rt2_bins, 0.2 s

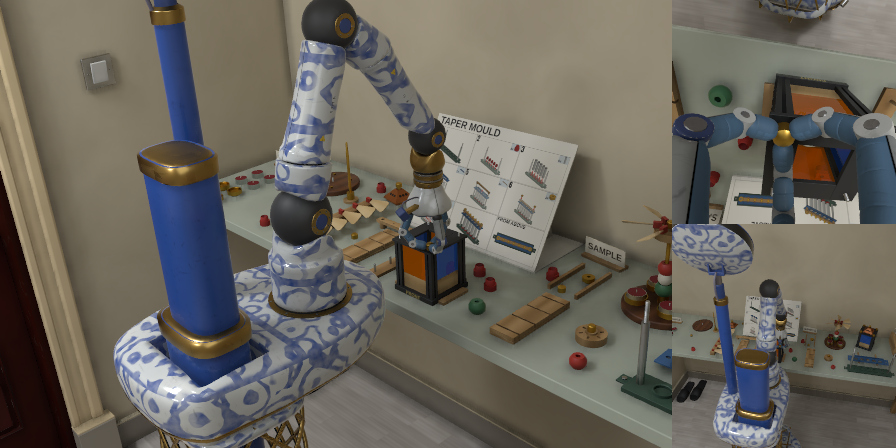R 368 -12 130, 0 1 -100, 35 94 0, 13, tips 0 -14 132, 13 7 131, -13 6 132. Base. Camera -680 -1078 891, 55 72 -42, 77 -63 -8

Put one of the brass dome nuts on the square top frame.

0 128 128 128 126 128 41 255 128 128 128 128 128 128 128 128 128 128 128 128
